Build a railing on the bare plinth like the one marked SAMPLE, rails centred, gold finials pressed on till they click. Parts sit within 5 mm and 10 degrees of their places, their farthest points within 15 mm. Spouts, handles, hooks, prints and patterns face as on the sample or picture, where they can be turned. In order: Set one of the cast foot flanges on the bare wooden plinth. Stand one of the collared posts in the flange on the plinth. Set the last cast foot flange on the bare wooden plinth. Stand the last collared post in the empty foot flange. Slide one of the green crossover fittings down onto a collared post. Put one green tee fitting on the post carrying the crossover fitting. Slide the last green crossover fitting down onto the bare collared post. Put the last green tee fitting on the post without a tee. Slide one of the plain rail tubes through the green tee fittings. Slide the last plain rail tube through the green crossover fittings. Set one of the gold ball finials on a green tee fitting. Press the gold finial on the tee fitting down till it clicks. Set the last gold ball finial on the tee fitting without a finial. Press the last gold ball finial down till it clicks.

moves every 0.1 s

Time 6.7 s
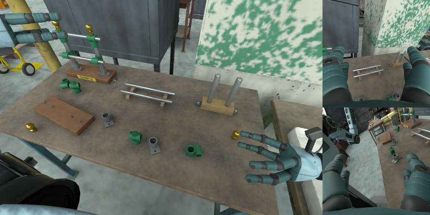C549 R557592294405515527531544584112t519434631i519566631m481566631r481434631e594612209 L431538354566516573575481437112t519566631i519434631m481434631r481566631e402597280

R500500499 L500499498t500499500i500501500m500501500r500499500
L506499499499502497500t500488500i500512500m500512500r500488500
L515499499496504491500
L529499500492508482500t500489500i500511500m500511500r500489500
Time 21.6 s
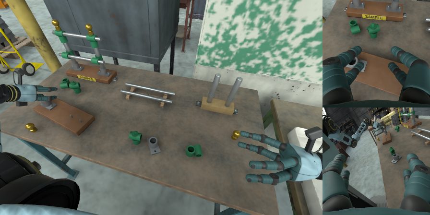C549 R557592294405515527531544584112t519434631i519566631m481566631r481434631e594612209 L378615376515565575598499482054t519535631i519465631m481466631r481534631e402601269

L570479499503507497500e508510491
L570482500503507497500
L571485500503508497500
L571487501503509497500
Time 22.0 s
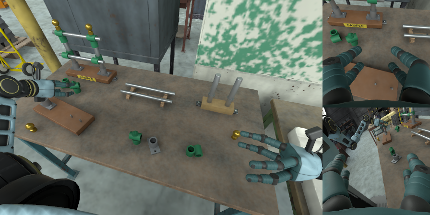C549 R557592294405515527531544584112t519434631i519566631m481566631r481434631e594612209 L398609376520563575597497476054t519535631i519465631m481466631r481534631e404604266

L572490501503509496500
L572492502504509496500
L573494502504510496500
L572496502504510496500
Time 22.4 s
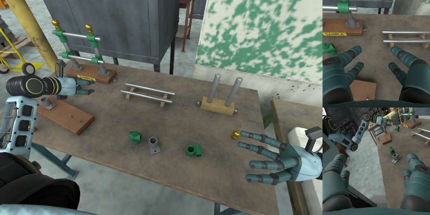C549 R557592294405515527531544584112t519434631i519566631m481566631r481434631e594612209 L421606377529560575594495467054t519535631i519465631m481466631r481534631e408607267

L572497502504511496500
L572499503504511496500
L572501503505512496500e512505513
L572501503505512496500
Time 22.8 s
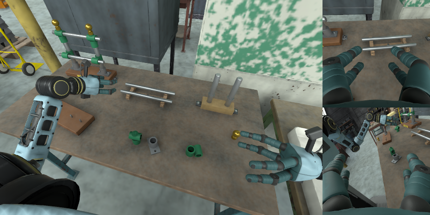C549 R557592294405515527531544584112t519434631i519566631m481566631r481434631e594612209 L445605378540555573590493456054t519535631i519465631m481466631r481534631e412609270

L571503503505513496500
L571504503505513496500
L571505503505513495500
L571506503506514495500
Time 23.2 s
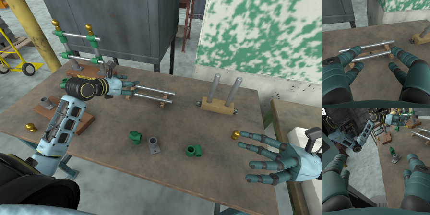C549 R557592294405515527531544584112t519434631i519566631m481566631r481434631e594612209 L471607379553549569582493443054t519535631i519465631m481466631r481534631e418612276

L571506503506514495500
L571507504506515495500
L571508504506515495500
L571508504506516495500
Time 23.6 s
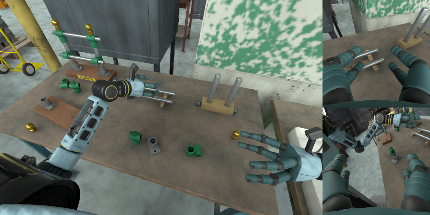C549 R557592294405515527531544584112t519434631i519566631m481566631r481434631e594612209 L495609381566541563571493430054t519535631i519465631m481466631r481534631e427614282

L571508504506516495500
L571509504507516495500
L571509504507517494500
L570509504507517494500
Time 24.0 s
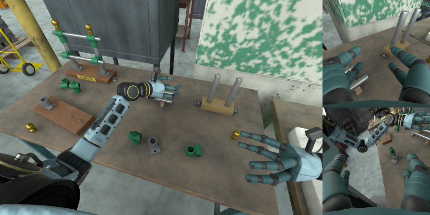C549 R557592293405515528531544584112t519434631i519566631m481566631r481434631e594612209 L519612382579533552557494418054t519535631i519465631m481466631r481534631e437613290

L569508504507517494500
L568508504507517494500
L561506504507516495500
L549504503505513496500
